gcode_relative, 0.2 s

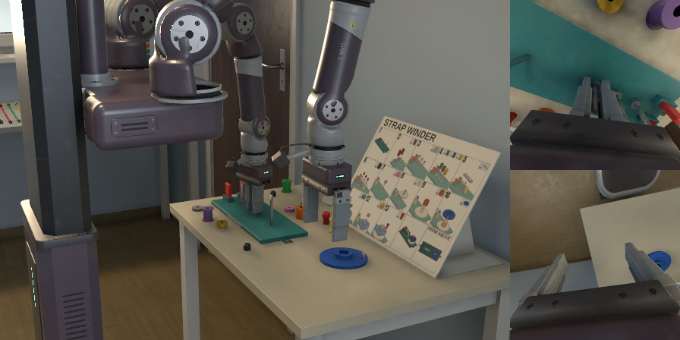R 295 -258 171, 0 0 -100, 0 100 0, 94. L 401 285 17, -1 0 -100, -26 97 0, 16. Base. Camera -325 -1292 629, 40 87 -28, 91 -42 0

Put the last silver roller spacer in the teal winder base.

T2 G91 G1 X-0.4 Y0.1 Z-1.4 A-0.2 B-0.2 C0.0 S31.5
